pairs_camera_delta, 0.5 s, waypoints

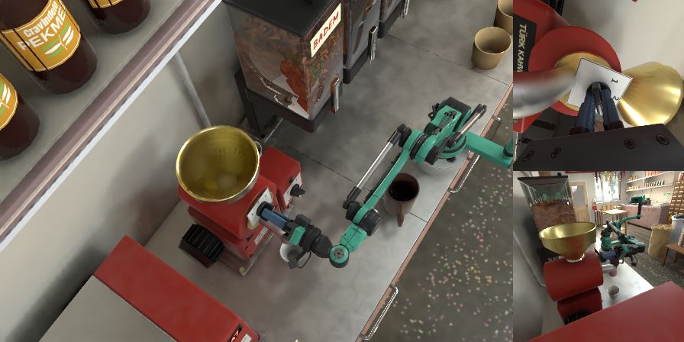R 29 95 1141, -80 -47 36, -44 6 -90, 10. Camera 1332, -15 -43 -89

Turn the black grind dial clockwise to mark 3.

position x=+1 y=-1 z=+1 rotation rx=-2.0 ry=-1.3 rz=+0.9 grip=+22
